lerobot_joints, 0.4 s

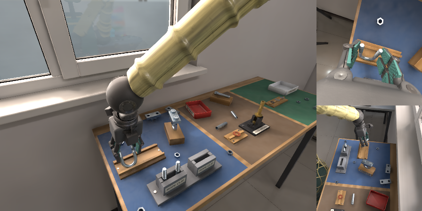R joints 137 -2 49 107 -60 -43 75, 638 186 69, 25 4 -97, 16 -99 0, 57. Torso joints 478. Camera 238 228 465, 80 -31 -51, -36 -93 -1
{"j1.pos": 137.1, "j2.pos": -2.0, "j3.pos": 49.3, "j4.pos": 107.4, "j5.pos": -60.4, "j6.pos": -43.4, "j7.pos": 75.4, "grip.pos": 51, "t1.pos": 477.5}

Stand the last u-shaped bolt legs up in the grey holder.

{"j1.pos": 140.1, "j2.pos": -1.7, "j3.pos": 50.1, "j4.pos": 110.7, "j5.pos": -59.7, "j6.pos": -42.8, "j7.pos": 77.1, "grip.pos": 49, "t1.pos": 477.4}
